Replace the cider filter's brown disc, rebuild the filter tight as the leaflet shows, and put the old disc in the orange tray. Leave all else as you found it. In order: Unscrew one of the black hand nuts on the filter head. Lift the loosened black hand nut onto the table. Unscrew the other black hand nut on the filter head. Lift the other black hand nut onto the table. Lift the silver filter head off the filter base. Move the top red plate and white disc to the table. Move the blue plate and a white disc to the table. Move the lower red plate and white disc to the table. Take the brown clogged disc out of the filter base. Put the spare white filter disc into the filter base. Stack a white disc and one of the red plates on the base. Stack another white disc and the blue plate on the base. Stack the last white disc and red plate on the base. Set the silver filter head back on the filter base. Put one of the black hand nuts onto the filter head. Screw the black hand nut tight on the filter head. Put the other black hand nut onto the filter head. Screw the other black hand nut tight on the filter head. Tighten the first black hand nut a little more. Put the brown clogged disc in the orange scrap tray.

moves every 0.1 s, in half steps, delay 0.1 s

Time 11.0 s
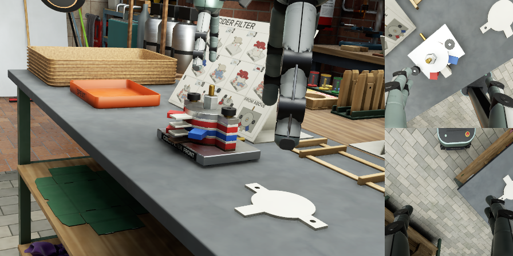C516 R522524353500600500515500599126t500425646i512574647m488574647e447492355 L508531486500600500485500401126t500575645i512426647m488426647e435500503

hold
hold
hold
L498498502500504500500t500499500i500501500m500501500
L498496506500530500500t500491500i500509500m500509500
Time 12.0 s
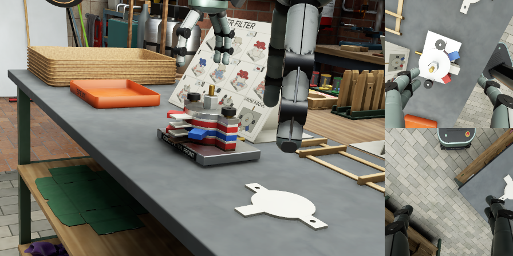C516 R522524352500600500515500599126t500425646i512574647m488574647e447492354 L508532491499600500418500442098t500559646i512444647m488444647e434498507

L497506522500608498500t500494500i500511500m500511500
L495504522500608500500t500493500i500511500m500511500
L495504522500608500500t500492500i500511500m500511500
L496504524500608500500t500492500i500511500m500511500
L497504522500610500500t500491500i500512500m500512500
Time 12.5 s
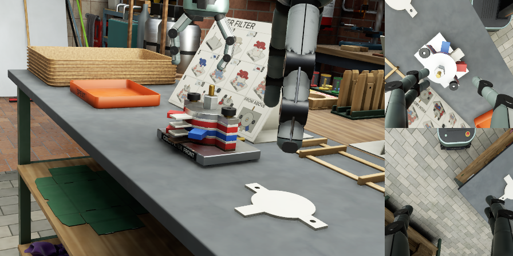C516 R522524352500600500515500599126t500425646i512574647m488574647e447492354 L507534497500600500408500539071t500549646i512461647m488461647e431494512

L497504522500608500500t500491500i500510500m500510500
L495506522500608500500t500491500i500505500m500505500
L495506522500608500500t500489500i500504500m500504500
L495504522500606500500t500496500i500502500m500502500
L497504522500608500500t500491498i500509498m500509498
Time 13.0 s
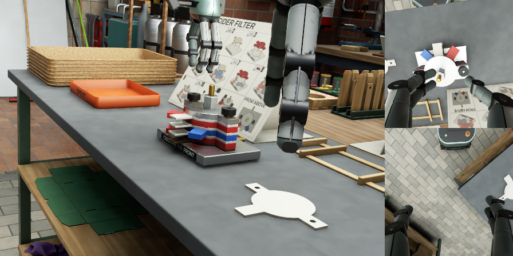C516 R522524352500600500515500599126t500425646i512574647m488574647e447492354 L507536503499600500485500599048t500535646i512470647m488470647e429491516

L496504524500608498500t500496500i500501500m500501500
L494504524500610498500t500491498i500505499m500505499
L495504522500608500500t500499500i500497500m500497500
L495506522500608500500i500497500m500497500
L497504520500602500500t500502501
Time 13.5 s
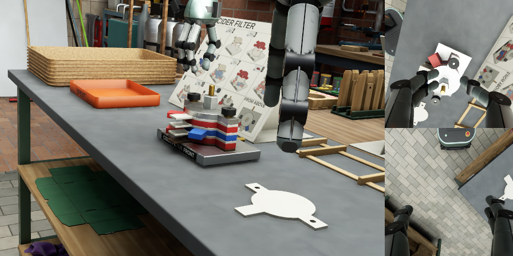C516 R522524352500600500515500599126t500425646i512574647m488574647e447492354 L506538510500600500576501565039t500529645i512473646m488473646e427487519

L497504520500594500500
L497502514500572498500
L496500508500546498500
L496498504500522500500
L496496500502506500500
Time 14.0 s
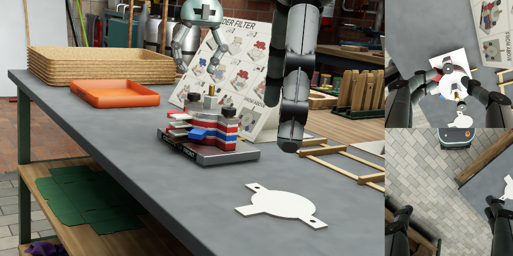C516 R522524352500600500515500599126t500425646i512574647m488574647e447492354 L506539514500600500599501513042t500530646i512471646m488471646e427486521

hold
hold
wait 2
L496496498
L494494498
hold
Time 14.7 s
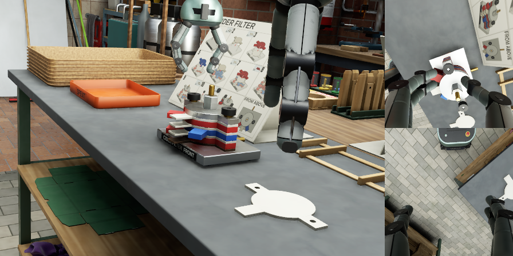C516 R522524352500600500515500599126t500425646i512574647m488574647e447492354 L506539514500600500599500513042t500530646i512471646m488471646e426486521

hold
hold
L498518498498502500500
L498538498498504500500
L496548498500506500500
L496552496500508498500
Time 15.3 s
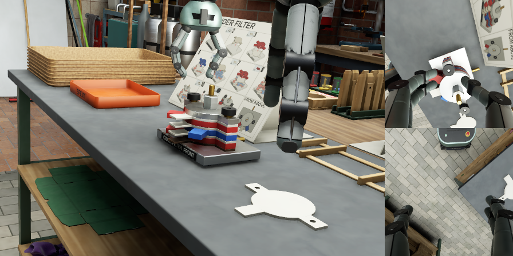C516 R522524352500600500515500599126t500425646i512574647m488574647e447492354 L506544513500600499599501511042t500530646i512471646m488471646e426489518

L496542498
L496526500t500495500i500504500m500504500
L498516498t500488500i500511500m500511500
L498508498t500488500i500511500m500511500
Lt500498499i500504500m500504500
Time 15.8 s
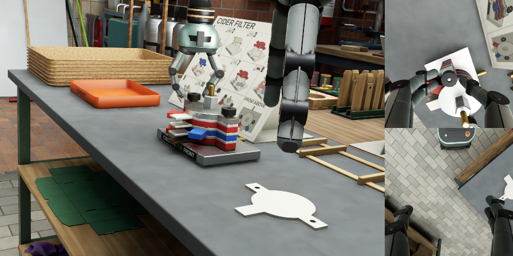C516 R522524352500600500515500599126t500425646i512574647m488574647e447492354 L506554513500600499600500508028t500523646i512477646m488477646e426493515

Lt500491496i500505498m500505498
Lt500478490i500514494m500515494
Lt500467482i500524489m500524489
L496496498500494500500t500467481i500523490m500524489
L494496500500462500500t500466481i500524490m500525489
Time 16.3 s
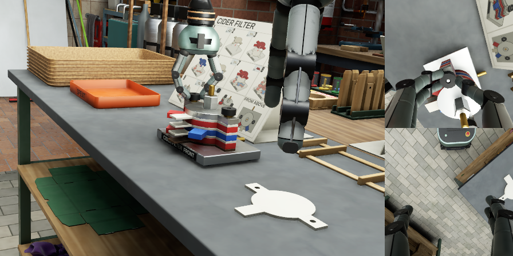C516 R522524352500600500515500599126t500425646i512574647m488574647e447492354 L506554513500600499600500509018t500518644i512484645m488483645e426493515

L494494500500428500500t500467481
L494494500500406500500
L494494498500390500500
L494494498500386500500
L494496498500386502500
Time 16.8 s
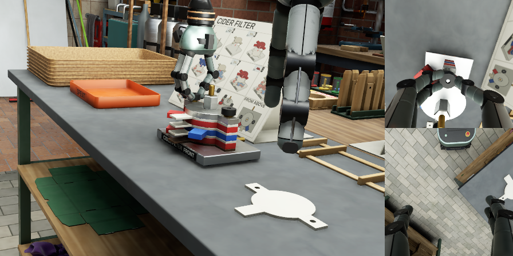C516 R522524352500600500515500599126t500425646i512574647m488574647e447492354 L506554514501600500565500576017t500518644i512484645m488483645e425493516

L494496498500386502500t500469483i500522490m500523490
L494494498500384500500t500470484i500521491m500522491
R496498498 L494494498502384500500t500475488i500517493m500518493
L494496498502386500500t500478490i500515494m500516494
L496496498500386500500t500481492i500513495m500514495
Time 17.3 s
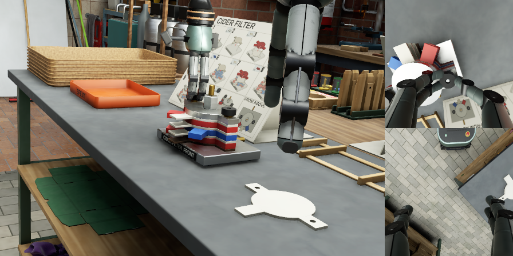C516 R522524352500600500515500599126t500425646i512574647m488574647e447492354 L506554514500600500465500594018t500518644i512483645m488483645e425493515

L496496498500384500500t500482493i500511496m500513496
L496496498500386500500t500484494i500510497m500512496
L496496498500388500500m500511496
L496496498500388500500t500486495i500509497m500510497
L496496498502388500500t500487495i500509497m500509497
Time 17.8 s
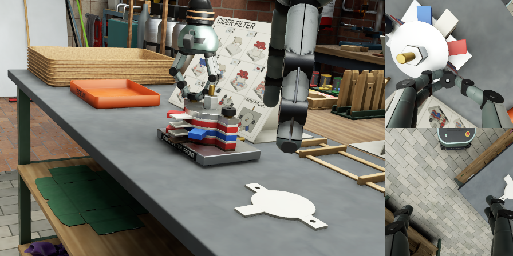C516 R522524352500600500515500599126t500425646i512574647m488574647e447492354 L505554513500600500401500514019t500518645i512483646m488482646e425493515

L498496498502388500500t500489496i500508497m500508497
L498496498500388500500i500507498
L498496500500384500500t500490497i500506498m500507498
L498496500500386500500t500491497
L496496500500386500500
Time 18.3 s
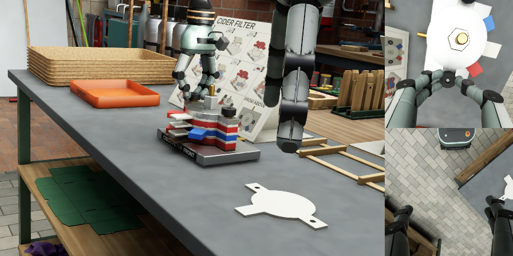C516 R522524352500600500515500599126t500425646i512574647m488574647e447492354 L506554513499600500440500420020t500519645i512482646m488482646e426493515

L496498500500388500500m500506498
L496498500502388500500t500492497i500505498
L496496500502388500500
L496496500500386500500i500504499m500505499
L496498500500386500500t500491497i500505499
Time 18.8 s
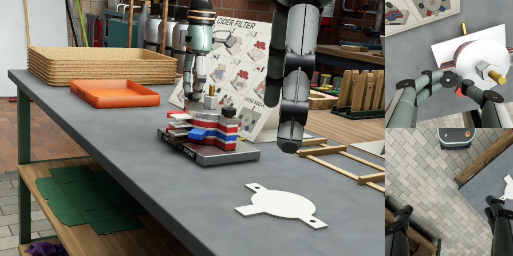C516 R522524352500600500515500599126t500425646i512574647m488574647e447492354 L506554513500600500540500409020t500519645i512482646m488482646e426493515

L496498500500388500500t500492498i500504499
L496496500500406500500t500497499i500502499m500502499
L494498500500434500500t500501500i500499500m500499500
L494498500500480500500t500502500i500498500m500498500
L496498498500528500500t500502500i500496500m500497500
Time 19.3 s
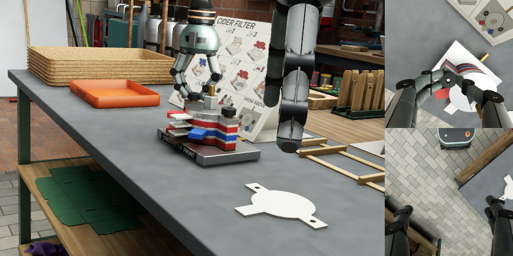C516 R522524352500600500515500599126t500425646i512574647m488574647e447492354 L506554513500600499594500467023t500521646i512482646m488481646e426493515

L496498498500568500500t500502500i500496500m500496500
L496496498500596500500
L496496498500610500500t500501499
L498496498500614500500
L498498498500614498500t500501500
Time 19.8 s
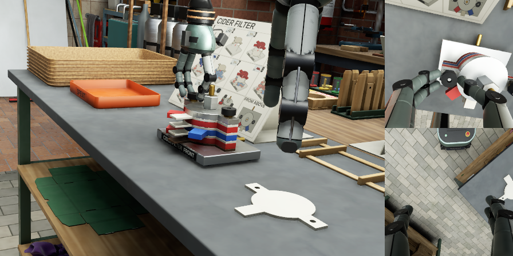C516 R522524352500600500515500599126t500425646i512574647m488574647e447492354 L505554513499600500543500410029t500524645i512478646m488477646e426493515

L496498498500610498500i500499500m500499500
L496496498500610500500
L498496500500612500500t500501500i500498500
L498498500500614500500i500499501
L496498500500612500500i500499501
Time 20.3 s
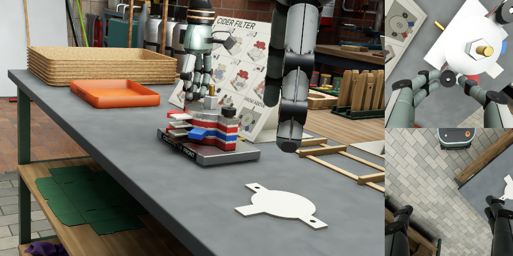C516 R522524352500600500515500599126t500425646i512574647m488574647e447492354 L505554513500600500442500418032t500525645i512476646m488476646e426493515

L496496498500612500500
L496496500500612500500
L496496500500614500500
L498498500500612500500
L498498500500612498500
